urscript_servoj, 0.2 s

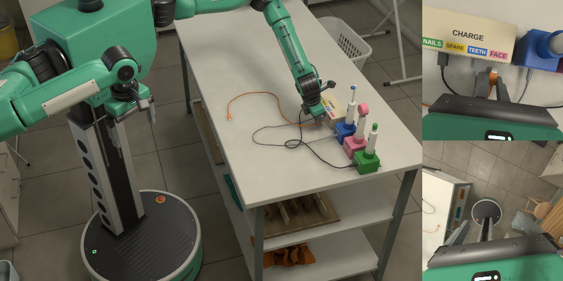R joints 112 49 -88 119 -68 99 -108, 462 -197 483, 0 0 -100, 0 -100 0, 110. L joints 75 67 -114 85 64 -50 92, 545 583 38, 15 25 -96, 85 -53 -1, 17. Torso joints 825. Base. Camera 1314 -726 1345, -53 50 -68, 72 69 -6
servoj([1.9594, 0.8560, -1.5436, 2.0805, -1.1902, 1.7209, -1.8838]) # right
rq_move(0) # right
servoj([1.3003, 1.1745, -1.9885, 1.4841, 1.1232, -0.8776, 1.6103]) # left
rq_move(216) # left
set_torso([0.825])
set_base([0.000, 0.000, 0.0000])

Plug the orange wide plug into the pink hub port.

servoj([1.2993, 1.1734, -1.9883, 1.4814, 1.1242, -0.8764, 1.6080]) # left
rq_move(255) # left
set_base([0.000, 0.000, 0.0001])
